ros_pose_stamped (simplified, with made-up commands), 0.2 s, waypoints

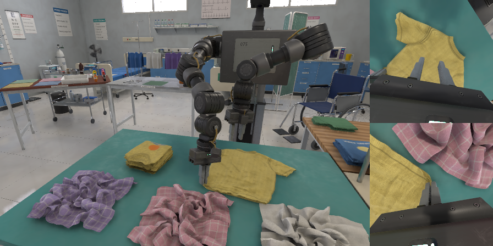R 687 -153 798, 23 0 -97, 66 -74 16, 2. L 464 -54 885, 3 -6 -100, -50 86 -7, 36. Base. Camera 1306 -47 1277, -89 -25 -37, -27 96 0
right_pose: {position: {x: 0.6870, y: -0.1527, z: 0.7982}, orientation: {x: 0.926, y: 0.359, z: 0.106, w: 0.043}}
right_gripper: {position: 0.0023}
left_pose: {position: {x: 0.4638, y: -0.0544, z: 0.8855}, orientation: {x: -0.261, y: 0.965, z: -0.034, w: 0.004}}
left_gripper: {position: 0.0357}
base: {forward: 0.0000, left: 0.0000, turn_left: 0.000}

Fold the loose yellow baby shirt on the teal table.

right_pose: {position: {x: 0.6871, y: -0.1527, z: 0.7981}, orientation: {x: 0.927, y: 0.358, z: 0.106, w: 0.043}}
right_gripper: {position: 0.0000}
left_pose: {position: {x: 0.4626, y: -0.0671, z: 0.8833}, orientation: {x: -0.176, y: 0.983, z: -0.047, w: 0.010}}
left_gripper: {position: 0.0327}
base: {forward: 0.0001, left: 0.0000, turn_left: -0.001}
